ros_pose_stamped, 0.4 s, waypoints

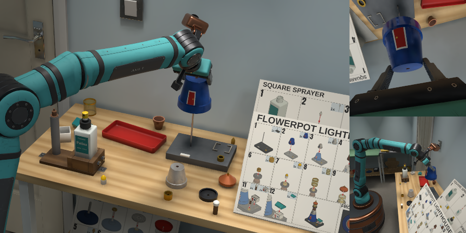R 893 -119 279, 66 19 -72, -27 96 0, 75. Camera -545 -969 1069, 73 47 -49, 56 -82 5
pose: {position: {x: 0.8931, y: -0.1190, z: 0.2789}, orientation: {x: -0.127, y: 0.919, z: 0.053, w: 0.369}}
gripper: {position: 0.0750}

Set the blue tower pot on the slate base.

pose: {position: {x: 0.8922, y: -0.1182, z: 0.1754}, orientation: {x: -0.131, y: 0.921, z: 0.053, w: 0.363}}
gripper: {position: 0.0650}
